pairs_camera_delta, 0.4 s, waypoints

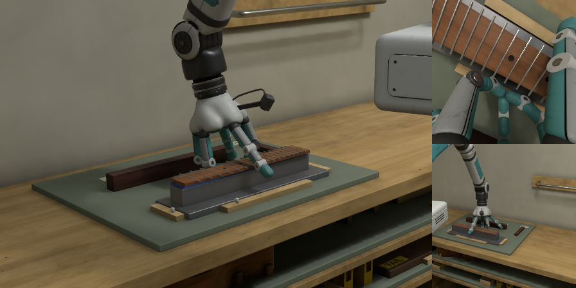R 29 56 1299, 25 95 17, -94 28 -21, 5, tips 0 -10 132, 109 -35 133, 6 7 133, -7 9 133, -113 -36 129. Base. Camera 415, -2 -97 -26

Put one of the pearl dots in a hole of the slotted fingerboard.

position x=+0 y=-2 z=-1 rotation rx=+0.3 ry=-0.2 rz=+0.0 grip=-4 thumb thumb_x=+0 thumb_y=+4 thumb_z=-1 index index_x=+4 index_y=-1 index_z=-4 middle middle_x=-4 middle_y=-4 middle_z=-2 ring ring_x=+2 ring_y=-2 ring_z=+0 little little_x=+1 little_y=+0 little_z=+0 | base forward=+0 left=+0 turn_left=+0.0
